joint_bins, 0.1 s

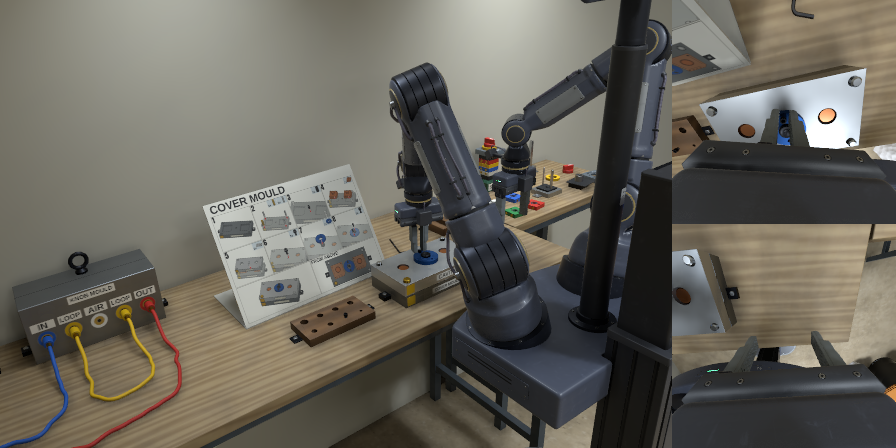R joints -21 10 -2 127 -24 53 34, 319 -158 134, 0 0 -100, 1 -100 0, 77. L joints -24 33 -3 109 -24 48 23, 408 81 87, 0 0 -100, -29 -96 0, 14. Torso joints 526. Base. Camera -566 901 732, 78 -47 -41, -54 -84 -7

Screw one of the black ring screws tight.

128 128 128 128 128 128 128 178 121 128 118 128 135 127 161 55 128 128 128 128
